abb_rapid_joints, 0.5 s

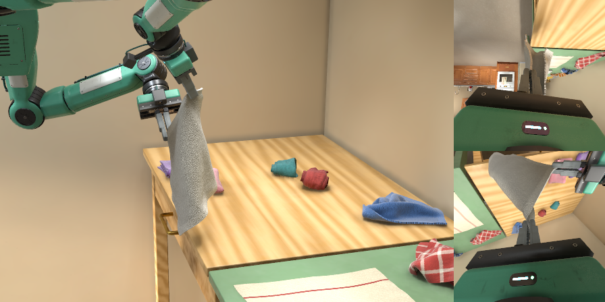R joints 97 39 -115 134 46 -57 -74, 475 -66 522, 44 34 -83, -15 94 31, 3. L joints 2 19 -17 116 60 -84 115, 443 80 380, 6 -74 -67, 99 -3 13, 3. Torso joints 884. Base. Camera 153 -1532 846, 25 92 -30, 96 -27 0
T_ROB_R: MoveAbsJ [97.1,38.9,-114.9,133.5,45.5,-56.6,-73.6], vmax, fine, tool0;
T_ROB_R: g_MoveTo 3.0;
T_ROB_L: MoveAbsJ [2.1,18.9,-16.9,115.9,60.2,-84.2,115.1], vmax, fine, tool0;
T_ROB_L: g_MoveTo 3.2;
Set_torso [884.5];
Set_base [0.0,0.0,0.0];

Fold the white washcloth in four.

T_ROB_R: MoveAbsJ [90.7,36.7,-110.9,134.0,41.3,-66.4,-54.2], vmax, fine, tool0;
T_ROB_R: g_MoveTo 4.5;
T_ROB_L: MoveAbsJ [2.1,21.6,-17.9,121.4,52.3,-86.5,119.8], vmax, fine, tool0;
T_ROB_L: g_MoveTo 4.1;
Set_base [0.0,-0.1,0.0];
